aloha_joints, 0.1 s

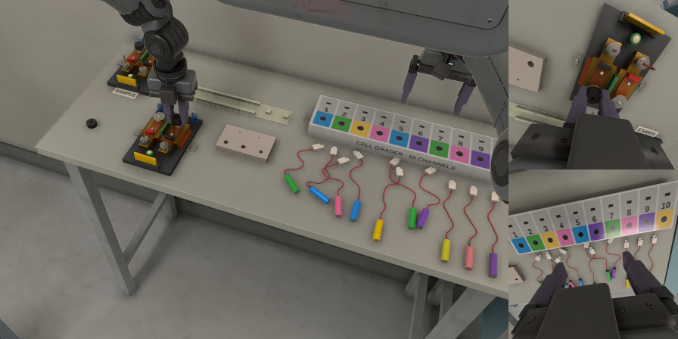R joints -9 2 -15 102 -4 -93 19, 367 -154 185, 0 0 -100, 0 -100 0, 94. L joints 12 58 -65 89 -38 -30 -72, 253 371 61, 0 0 -100, -20 98 0, 23. Torso joints 751. Base. Camera -435 -39 819, 61 20 -77, 33 -94 2
[0.203, 1.007, -1.141, 1.552, -0.660, -0.532, -1.260, 0.24, -0.154, 0.036, -0.253, 1.788, -0.070, -1.629, 0.325, 1.00, 0.751, 0.000, 0.000, 0.000]

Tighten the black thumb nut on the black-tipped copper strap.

[0.280, 1.018, -1.248, 1.552, -0.643, -0.510, -1.670, 0.21, -0.154, 0.036, -0.253, 1.787, -0.070, -1.629, 0.325, 1.00, 0.750, 0.000, 0.000, 0.000]
